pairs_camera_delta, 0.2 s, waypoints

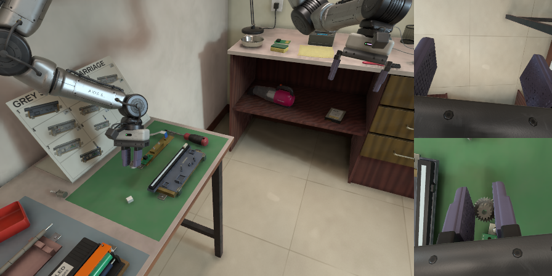R -233 75 833, -4 100 9, -99 -5 11, 23. L 367 -144 670, -21 90 38, -84 -36 40, 94. Base. Camera 621, -4 -80 -60

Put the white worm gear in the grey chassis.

R: position x=+52 y=-11 z=-4 rotation rx=-0.1 ry=-10.9 rz=-8.8 grip=-23 | L: position x=+0 y=+0 z=+0 | base forward=+0 left=+0 turn_left=+0.0
